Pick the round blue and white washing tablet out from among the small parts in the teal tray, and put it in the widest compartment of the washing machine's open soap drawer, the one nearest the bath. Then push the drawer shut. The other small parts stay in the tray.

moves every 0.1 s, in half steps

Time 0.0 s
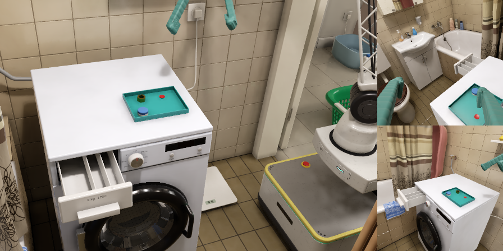C537 R515652582489558420411530534190e648564631

R500500500500500500460
R497504498503496502460
R490508493509490504460
R483516486516484509460
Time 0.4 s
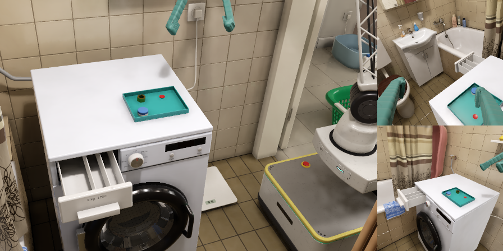C537 R514653582491562422409526531177e646565630

R479520481521478512460
R476524478522476513460
R474524477524474514460
R476524478524474514460
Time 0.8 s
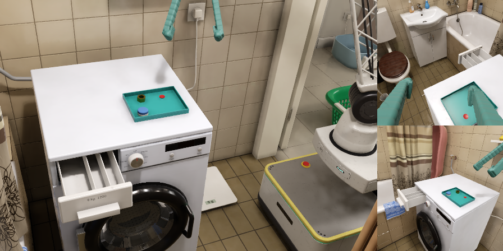C537 R509658577498574433402512516141e638567626

R476524478524474514460
R476524478524476514460
R476522478524476514460
R475524480524474514460
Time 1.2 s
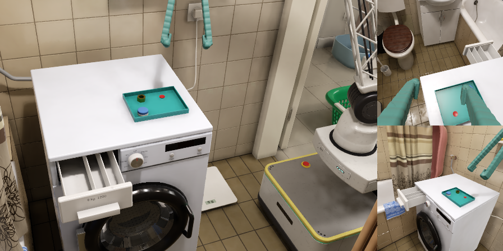C537 R504662573502584446400502501110e631570620

R475526480524474514460
R476522478523474516460
R476524478523476516460
R473524479524476514465
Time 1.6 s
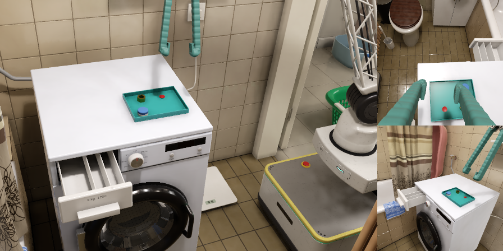C537 R498668568501593464403493479069e626572613

R475524480524474514500
R473524479524474514500
R476522478526474515500
R476524478526474515500
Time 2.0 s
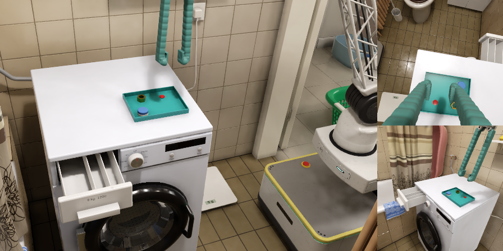C537 R493674564497598482410489458048e623573604

R475522480524474514500
R473524479524474514500
R473522479523474516500
R476522478525476517500
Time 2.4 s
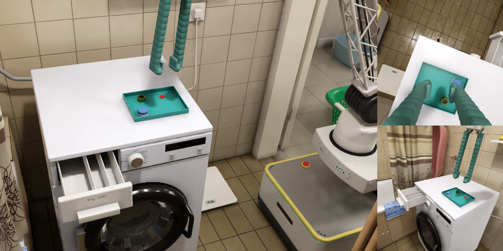C537 R487678559489599498421490440048e623574595

R475522480526476515500
R471526475526474515500
R467530474524474514500
R462540467522474513500
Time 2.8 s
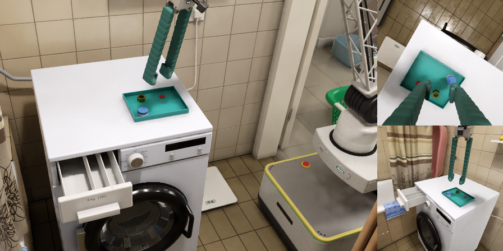C537 R482683555479597512433494426048e625575587

R452554460521476515500
R452554460518482513500
R462546467512488508500
R475528480504494505500
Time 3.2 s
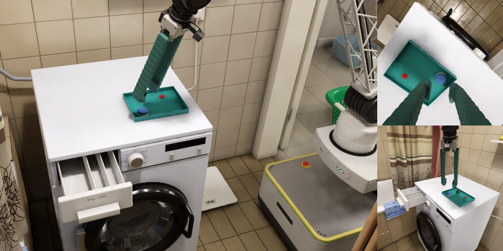C537 R472695546470593521444501417048e620579578

R490510493
R498502499499498502500
hold
hold
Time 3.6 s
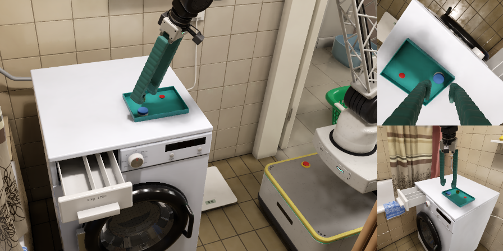C537 R471696546468593521445500416048e620579577

R499510504
R496524509
R491540516
R489548519
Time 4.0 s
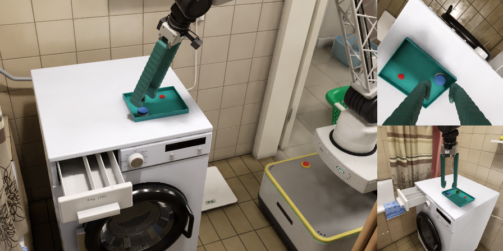C537 R470702548468593521445500416048e619579578

R491548516
R495538511
R499530504
R501528503
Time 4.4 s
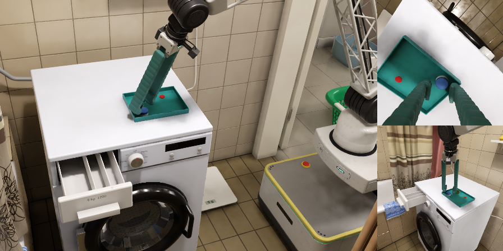C537 R469710550468593521445500416048e617580578

R504522505
R508516513
R509510511
R505504506
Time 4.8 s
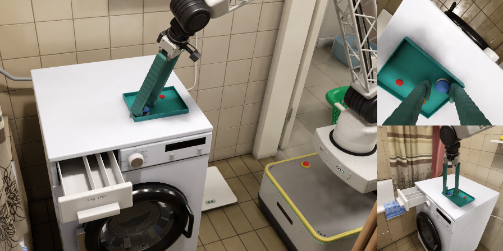C537 R470713552468593520445500416048e618580579

hold
R500500500500500500482
hold
R500500500
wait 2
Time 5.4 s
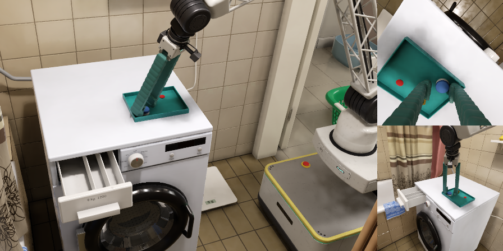C537 R471713552468593520445500416045e618580579

hold
hold
hold
hold
hold
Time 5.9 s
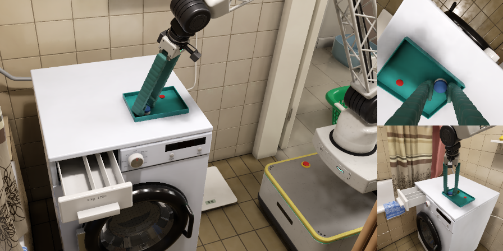C537 R471713552468593521445500416035e618580579

R500478500
R498456496
R484444474500492500500
R468450448501482498500
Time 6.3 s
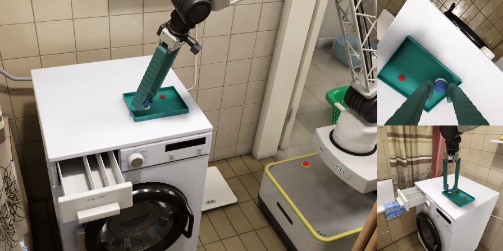C537 R469705550468593519447500415035e618579579

R454470426500472500500
R446490414499468502500
R443502410499466502500
R443502407499464502500
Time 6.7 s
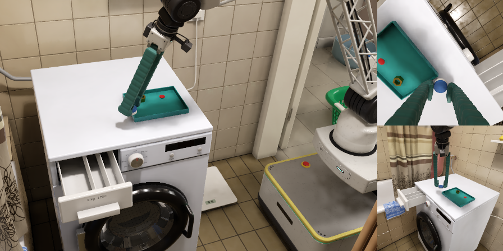C537 R459702533466593513466501406035e610586573

R443502407498462503500
R443502407498464503500
R443502407498464503500
R443502407498464503500
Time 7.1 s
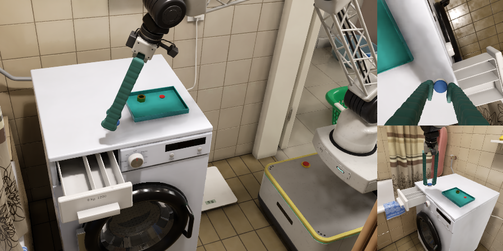C537 R447702513464593504492502400035e600595565

R442502408496464502500
R443502407496464502500
R443504407496464502500
R443504407498466503500
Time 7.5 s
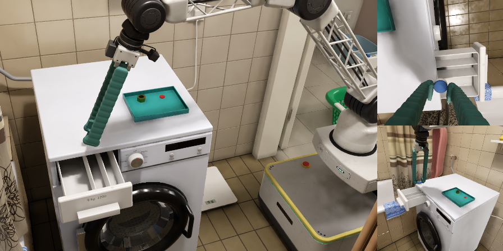C537 R435702493464593494518501402035e587609557

R446518414498470503500
R453532421498474503500
R466540444498484503500
R480540466496492502500
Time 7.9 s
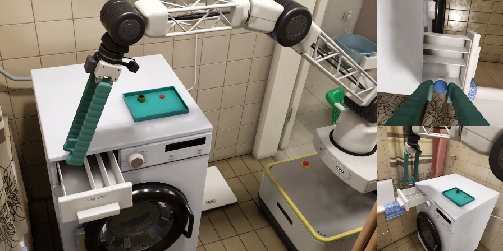C537 R425708477466593488536501407035e575626549

R490522486
hold
hold
hold
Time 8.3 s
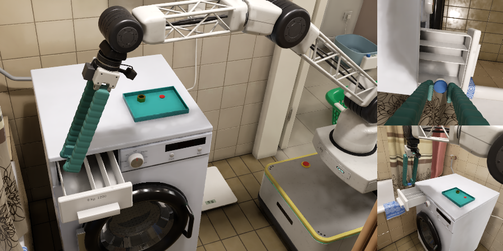C537 R424711475465593486537500407035e575626549

R503522502
R506544502500502500500
R506566502
R505574503
